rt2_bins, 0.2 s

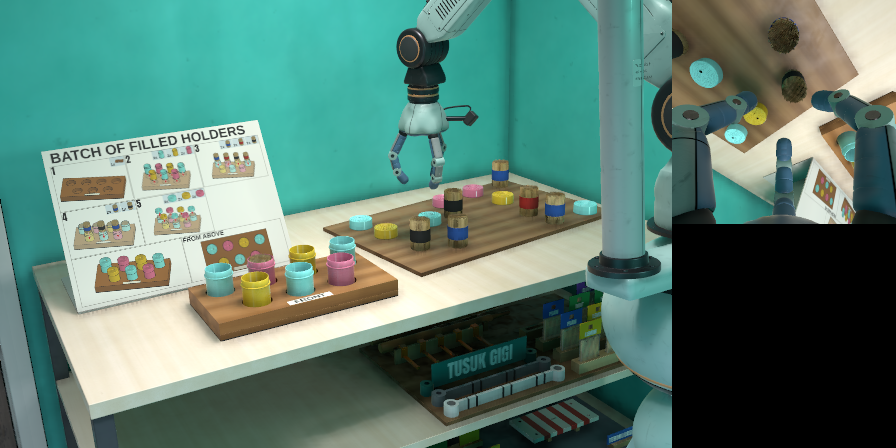R 515 140 155, 1 0 -100, -43 90 0, 60, tips 0 -38 147, 33 19 147, -33 19 147. Base. Camera -816 958 602, 86 -40 -33, -44 -90 -5

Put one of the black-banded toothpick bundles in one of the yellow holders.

0 126 132 114 128 128 127 148 128 128 128 128 128 128 128 128 128 128 128 128
